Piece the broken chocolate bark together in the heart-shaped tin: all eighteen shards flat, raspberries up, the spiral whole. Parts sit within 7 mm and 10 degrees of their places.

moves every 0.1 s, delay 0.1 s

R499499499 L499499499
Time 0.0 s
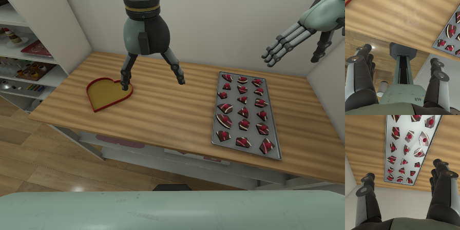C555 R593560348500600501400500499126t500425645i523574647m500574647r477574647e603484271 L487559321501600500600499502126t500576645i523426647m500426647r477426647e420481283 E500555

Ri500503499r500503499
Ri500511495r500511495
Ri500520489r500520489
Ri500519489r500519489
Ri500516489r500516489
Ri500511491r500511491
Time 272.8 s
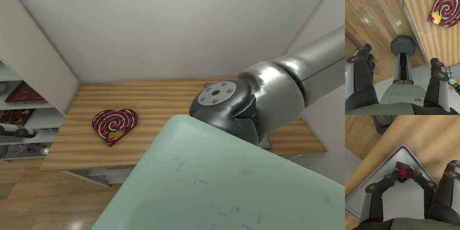C555 R573659329486597480420500560015t500483645i523597634m500516646r477599633e600520316 L416560266500600500549499587126t500576645i523426647m500426647r477426647e414482189 E440554

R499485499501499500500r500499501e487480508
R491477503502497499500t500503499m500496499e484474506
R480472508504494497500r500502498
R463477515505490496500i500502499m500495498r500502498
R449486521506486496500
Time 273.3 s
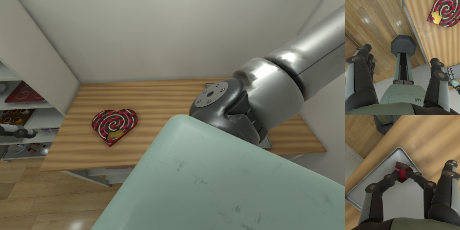C555 R568650331488598483417500556015t500483645i523593637m500515647r477594637e593509319 L416560266500600500549500587126t500576645i523426647m500426647r477426647e414482189 E440554

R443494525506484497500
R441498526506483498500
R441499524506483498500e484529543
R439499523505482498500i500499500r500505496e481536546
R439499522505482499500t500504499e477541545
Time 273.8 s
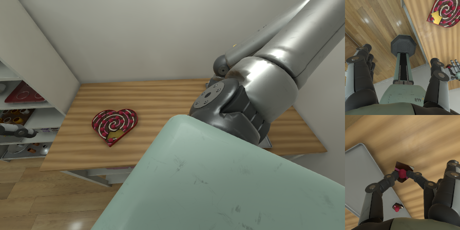C555 R538646344498600491404500529014t500483645i523595635m500515646r477591639e585516337 L416560266500600500549500587126t500576645i523426647m500426647r477426647e414482189 E440554

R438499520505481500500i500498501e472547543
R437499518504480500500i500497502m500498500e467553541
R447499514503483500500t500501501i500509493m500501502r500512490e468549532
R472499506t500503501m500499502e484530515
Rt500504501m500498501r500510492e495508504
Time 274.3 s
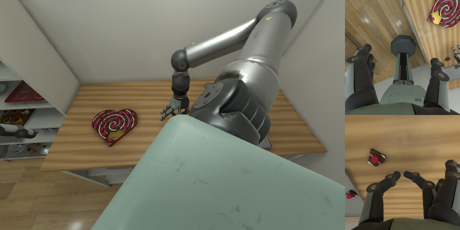C555 R505646354500600498400500495006t500487644i523594636m500510645r477593637e570541359 L416560266500600500549500587126t500576645i523426647m500426647r477426647e414482188 E440554

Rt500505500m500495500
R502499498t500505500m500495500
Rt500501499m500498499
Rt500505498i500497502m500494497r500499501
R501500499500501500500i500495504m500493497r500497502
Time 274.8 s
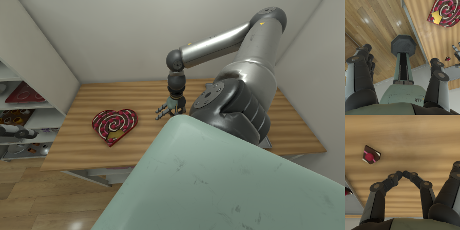C555 R503646355500600499400500494000t500491645i523602629m500507647r477602629e569543360 L416560266500600501549499587126t500576645i523426647m500426647r477426647e414482189 E440554

R505500498500505500500t500499499i500497502m500500499r500498502
R509501496501510500500t500490500i500502499m500509500r500501499
R515503494501516500500t500485500i500504497m500515500r500503498
R519504493501522500500m500514501
R524506492501529500500
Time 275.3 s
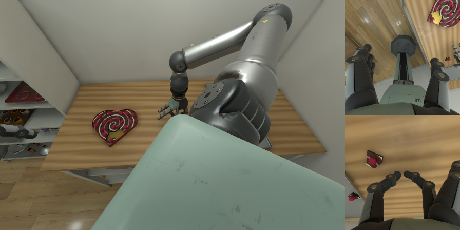C555 R507648354500600499400500508010t500485644i523602630m500513646r477601630e571540359 L417560266500600500549500587126t500576645i523426647m500426647r477426647e414482189 E440554

R528508491500533500500i500502498
R529508491500533500500t500498500
R526506491501531500500
R522505493501526499500
R518504494500521499500
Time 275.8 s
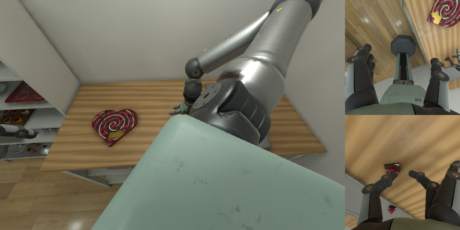C555 R520652350500600500421500562027t500477645i523601631m500522647r477602629e576530352 L416560266500600500549499587126t500576645i523426647m500426647r477426647e414482189 E440554

R513503495500516500500
R509502497500511500500
R506501497500506500500
R504500498501503500500
hold
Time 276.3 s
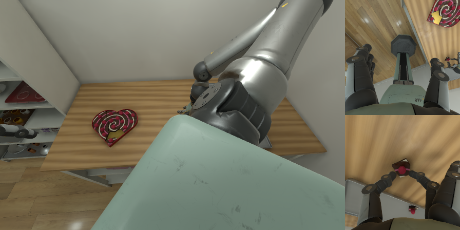C555 R527654348500600500441500581027t500477645i523601631m500522647r477603629e578526350 L416560266500600500549499587126t500576645i523426647m500426647r477426647e414482189 E440554

hold
hold
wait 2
R501503500
R502508501
R501511500
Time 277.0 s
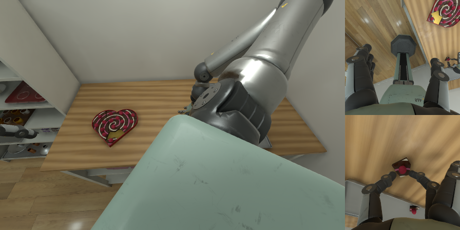C555 R528655349500600500442500581027t500477645i523601631m500522647r477603629e578527350 L416560266500600500549499587126t500576645i523426647m500426647r477426647e414482189 E440554

R501511500t500501500i500502498m500498500
R501509499t500504500m500495500
R500506499500500500500
R500504498t500504500i500502498m500495500
R500501499t500504500m500495500
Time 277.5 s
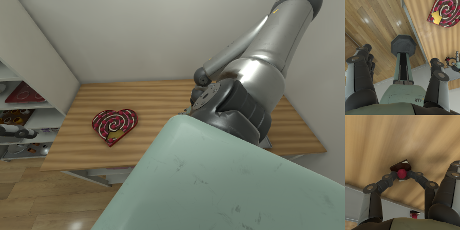C555 R528660349500600500442500581020t500480645i523601631m500518646r477603629e576530352 L416560266500600500549499587126t500576645i523426647m500426647r477426647e414482189 E440554

Rt500499500
Rm500495500
Rt500501500m500499500
Rt500505499i500501499m500496499r500498502
Rt500506498i500498502m500496498r500494505
Ri500496503m500495498
R501499499t500505499i500496503r500494505
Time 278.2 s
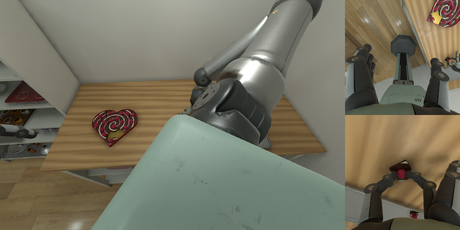C555 R528660349500600500442500581015t500481645i523599632m500514646r477601631e576531353 L416560266500600500549499587126t500576645i523426647m500426647r477426647e414482189 E440554

Rr500494505
Ri500495503r500494504
Ri500495503r500498501
Ri500495504r500499500
Ri500495503m500494498r500497502
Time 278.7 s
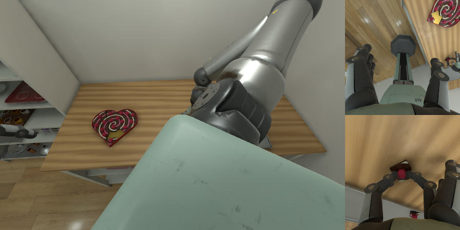C555 R528660349500600500442500581015t500482645i523592637m500514646r477591638e576530353 L416560266500600500549500587126t500576645i523426647m500426647r477426647e414482189 E440554

R500498498i500497502r500495503
R500495498i500500499r500495503
R500491499i500499500
R499486499e505494494
R493477499500498500500e508493492
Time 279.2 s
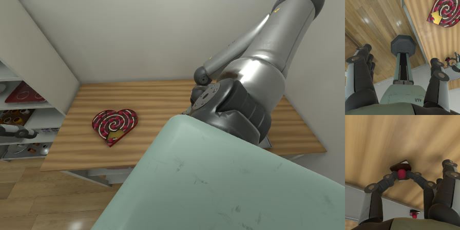C555 R528659349500600500442500581015t500482645i523588640m500514646r477587640e577529352 L416560266500600500549500587126t500576645i523426647m500426647r477426647e414482189 E440554

R485470499500494500500e504494495
R467474498500488500500
R451484498500482500500
R441493498500479499500
R441498498500479499500
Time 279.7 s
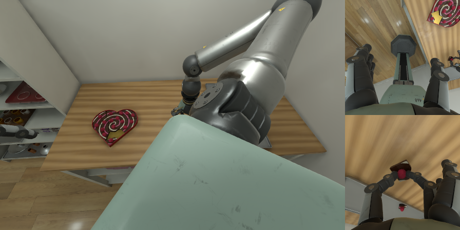C555 R514647349500600500429500570015t500482645i523587640m500514646r477587641e574533355 L416560266500600501549499587126t500576645i523426647m500426647r477426647e414482189 E440554

R458500497500485500500
R475499496500491500500
R485498496501494500500
R486499497501494500500
R486500498500494500500
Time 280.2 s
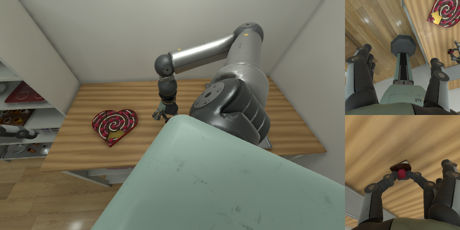C555 R493646347500600500413500550015t500482645i523587640m500514646r477587641e560555365 L417560266500600500549500587126t500576645i523426647m500426647r477426647e414482188 E440554

R484500499500494500500e484508507
R484500498500494500500e482503507
R481498498500493500500e478500508
R475498496500490500500e470501509
R468499495501488500500e463501510
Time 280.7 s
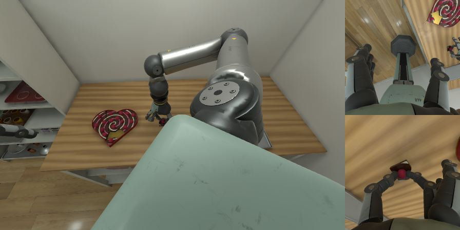C555 R485647346500600500408501539015t500482645i523587640m500514646r477587641e551559368 L417560266500600500549500587126t500576645i523426647m500426647r477426647e414482188 E440554

R464499495501487500500e459500509
R456499494500483500500e450499507
R446499490500478500500e439492505
R440499487500476501500e431483500
R438498487500475501500e431475495
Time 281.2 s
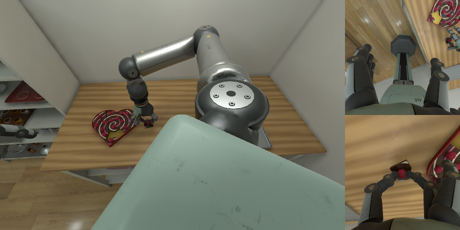C555 R462647343501600500401501510015t500482645i523587640m500514646r477587641e525558372 L417560266500600500549500587126t500576645i523426647m500426647r477426647e414482188 E440554

R442498486500476500500e434472489
R448499487500478500500e440475483
R455502488500481501500e453486484
R463506489500484501500e463498485
R476511492500489501500e474506488
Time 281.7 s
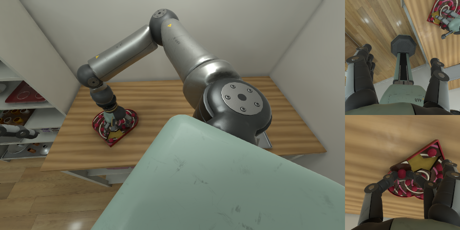C555 R432648336501600500405501467015t500482645i523587640m500514646r477587641e492546366 L417560266500600501549499587126t500576645i523426647m500426647r477426647e415482189 E440554

R486512495500494501500
R494511497500497501500
R499507499
R501503500
R501500499
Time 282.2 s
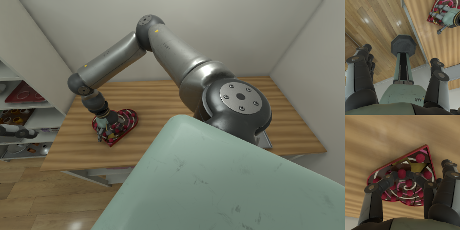C555 R425653334500600500410500456015t500482645i523587640m500514646r477587641e484548362 L417560266500600500549499587126t500576645i523426647m500426647r477426647e415482189 E440554

hold
hold
hold
R501500499
R501501498
R500503498
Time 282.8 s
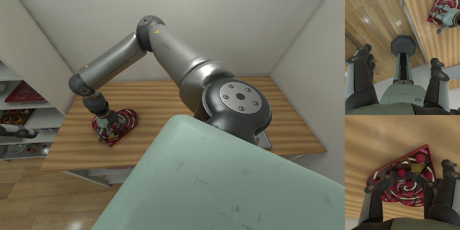C555 R425654334500600500410500456015t500482645i523587640m500514646r477587641e484549362 L417560266500600501549499587126t500576645i523426647m500426647r477426647e415482189 E440554

R500504499
R501504499
R501505499
R501505499
R501504499
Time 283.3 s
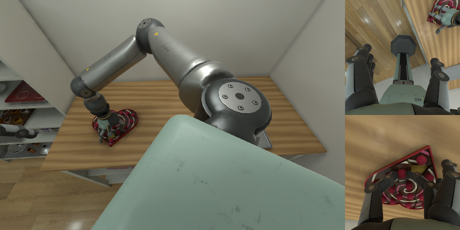C555 R425657334500600500410500457015t500482645i523587640m500514646r477587641e484550362 L417560266500600501549499587126t500576645i523426647m500426647r477426647e415482189 E440554

R501503499
R501503499
R501503499t500503499m500497499
R501502499t500501500m500499500
R501501499t500499500m500501500
